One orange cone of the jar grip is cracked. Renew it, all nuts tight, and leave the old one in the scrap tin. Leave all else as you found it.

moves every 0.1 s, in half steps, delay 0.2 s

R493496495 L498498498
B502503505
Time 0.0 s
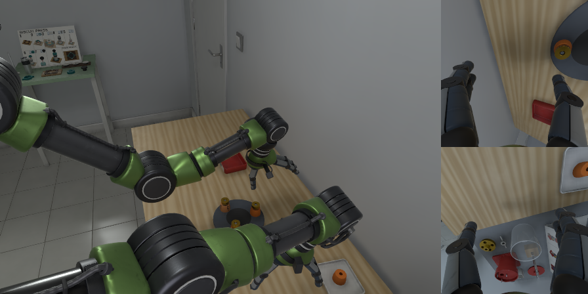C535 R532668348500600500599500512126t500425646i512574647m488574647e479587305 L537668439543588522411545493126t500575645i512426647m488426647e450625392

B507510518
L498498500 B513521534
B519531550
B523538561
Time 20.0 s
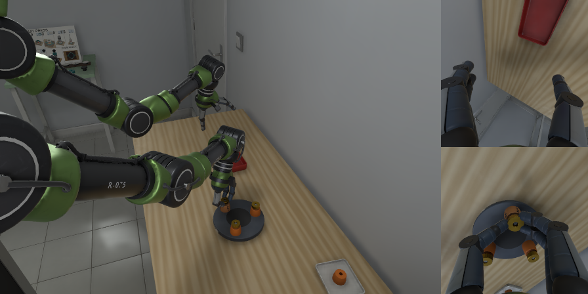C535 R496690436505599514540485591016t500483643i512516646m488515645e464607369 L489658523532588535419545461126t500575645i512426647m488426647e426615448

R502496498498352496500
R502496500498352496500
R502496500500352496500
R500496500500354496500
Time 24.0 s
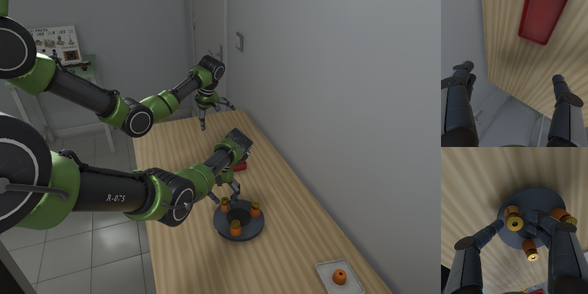C535 R496690436513599498598487488036t500473645i512526646m488525647e465614362 L489658523532588535419545461126t500575645i512426647m488426647e426615448

R500498500502646500500
R500498500502646500500
R502498500504646498500
R504498500504638498500
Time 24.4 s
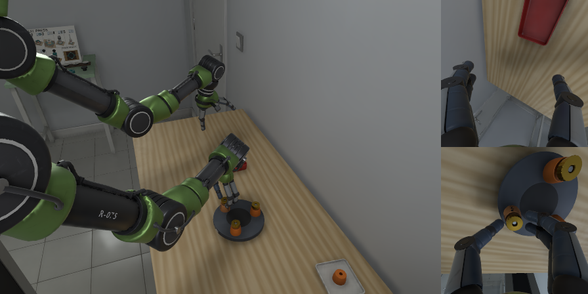C535 R496690436506599488552487416036t500473645i512526646m488525647e460622354 L489658523532588535419545461126t500575645i512426647m488426647e426615448

R502498500504596498500
R500498500502550498500
hold
hold
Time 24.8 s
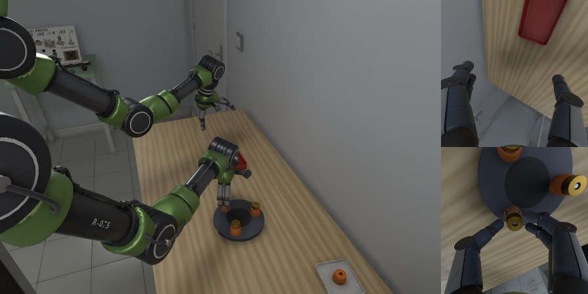C535 R497690437497599488483488402036t500473645i512526646m488525647e456626349 L489658523532588535419545461126t500575645i512426647m488426647e426615448

R498498496
Rt500504500i500497501m500495500
R498498496500498500500t500505500i500491501
R498500496500496500500t500505500i500496500m500495500
R498500496500494500500t500505500i500494500m500494500
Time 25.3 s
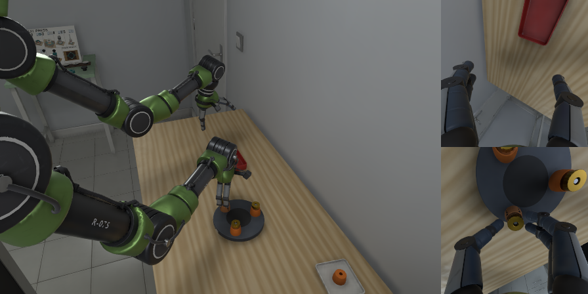C535 R497690437498599488479488403034t500474645i512526646m488525647e455626349 L489658523532588535419545461126t500575645i512426647m488426647e426615448

R500500498500494500500t500501500i500498500m500499500
R500498498500494500500t500511496i500490497m500491497
R500498496500486500500t500523489i500481492m500483492
R498498496500446500500t500527486i500477490m500479491
